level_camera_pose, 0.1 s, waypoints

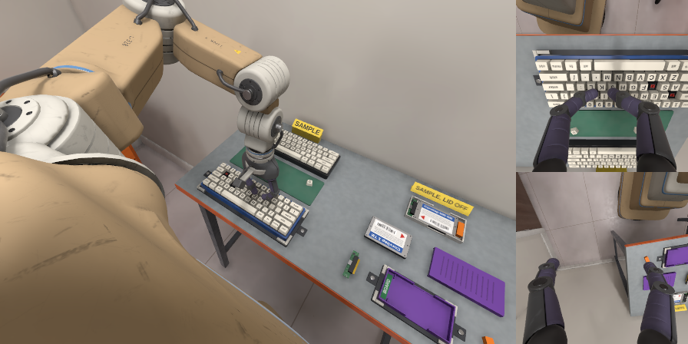R 515 348 -186, 0 100 0, -67 0 74, 126, tips 0 -74 146, 0 74 147. L 4 503 346, 0 100 0, -84 0 54, 14, tips 0 17 145, 0 -14 146. Base. Head 48 50. Camera 568, 0 77 64, 100 0 0
R629587203500600500433500574126t500500500i500500500 L501626336500600500416500554014t500500500i500500500 B500500500 E500500

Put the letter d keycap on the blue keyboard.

L506626340500600500414500551024t500503500i500493501 E499500
